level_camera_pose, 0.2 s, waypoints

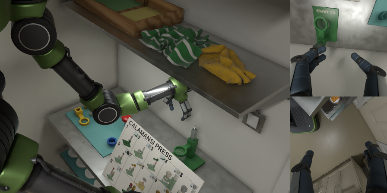R 244 974 394, 0 100 0, 100 0 7, 126, tips 0 -75 146, 12 74 147, -12 74 147. L 180 842 1030, 11 99 7, -64 2 77, 63, tips 0 41 145, 12 -39 147, -12 -40 146. Base. Camera 1088, 2 59 80, 100 -4 0
R561744348500600500600500507126t500500500i500500500m500500500 L545710508511599507436502577063t500500500i500500500m500500500 B500500500

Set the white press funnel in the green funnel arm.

L530714518511599507436502577067t500501500i500498500m500498500 B500499500
